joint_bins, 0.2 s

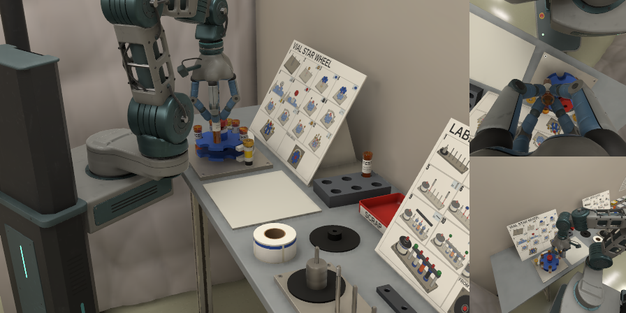R joints 84 -98 -21 131 2 70 -31, 293 -118 158, 1 -1 -100, 74 68 0, 18, tips 0 -19 156, 18 0 157, 0 19 157, -19 0 157. Torso joints 575. Base. Camera -757 -1177 687, 66 63 -40, 68 -73 -4

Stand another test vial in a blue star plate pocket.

119 112 125 133 129 126 150 5 128 128 128 128 128 128 128 128 128 128 128 128 128 128 128 128
